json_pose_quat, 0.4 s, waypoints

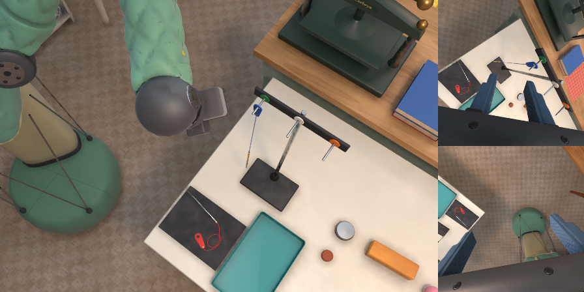R 737 120 717, 0 0 -100, 0 -100 0, 110. L 470 661 602, -27 39 -88, 23 91 34, 40. Camera 786 568 1289, -33 11 -94, 34 94 -1
{"right": {"position": [0.737, 0.120, 0.717], "rotation": [0.001, 1.000, 0.000, -0.001], "gripper": 0.110}, "left": {"position": [0.470, 0.661, 0.602], "rotation": [0.157, -0.088, -0.965, -0.188], "gripper": 0.040}}

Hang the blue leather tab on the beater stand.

{"left": {"position": [0.475, 0.685, 0.564], "rotation": [0.302, -0.193, -0.888, -0.288]}}
